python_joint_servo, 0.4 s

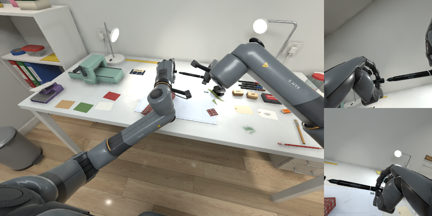R joints 59 48 -38 104 -152 79 -100, 662 -69 205, 42 23 -88, 87 -37 32, 0, tips 17 33 107, 25 54 109, 6 45 64, -14 42 57. L joints 27 24 -36 107 -44 -57 85, 662 81 224, 85 -10 -52, -52 -28 -81, 0, tips 17 -33 107, 25 -54 109, 6 -45 63, -14 -42 56. Torso joints 508. Camera 130 17 525, 69 15 -71, 21 -98 0
right.servo_j([1.022, 0.840, -0.656, 1.819, -2.648, 1.381, -1.752])
right.gripper.move(0.000)
right.move_thumb(0.017, 0.033, 0.107)
right.move_index(0.025, 0.054, 0.109)
right.move_middle(0.006, 0.045, 0.064)
right.move_ring(-0.014, 0.042, 0.057)
left.servo_j([0.465, 0.416, -0.635, 1.876, -0.767, -1.000, 1.486])
left.gripper.move(0.000)
left.move_thumb(0.017, -0.033, 0.107)
left.move_index(0.025, -0.054, 0.109)
left.move_middle(0.006, -0.045, 0.063)
left.move_ring(-0.014, -0.042, 0.056)
torso.move(0.508)

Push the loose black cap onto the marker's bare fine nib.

right.move_thumb(0.020, 0.046, 0.101)
right.move_index(0.024, 0.042, 0.100)
right.move_ring(-0.013, 0.042, 0.057)
left.servo_j([0.468, 0.401, -0.646, 1.869, -0.781, -1.008, 1.488])
left.move_thumb(0.019, -0.039, 0.105)
left.move_index(0.024, -0.048, 0.105)
left.move_ring(-0.013, -0.042, 0.057)
